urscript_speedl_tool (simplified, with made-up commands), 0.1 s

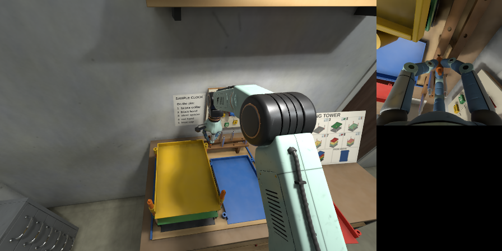R 123 569 543, 0 100 1, 6 -1 100, 7, tips 0 -11 145, 10 6 146, -11 7 146. Base. Head -8 40. Camera 710, 0 65 76, 100 0 0

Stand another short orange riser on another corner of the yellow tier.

speedl(in_tool([0.078, -0.030, -0.190, 0.00, 0.00, 0.00]), a=5)
rq_move(196)
set_thumb([0.000, 0.000, 0.000])
set_index([0.000, 0.000, 0.000])
set_middle([0.000, 0.000, 0.000])
set_base([0.000, 0.000, 0.00])
set_head([0.00, 0.00])
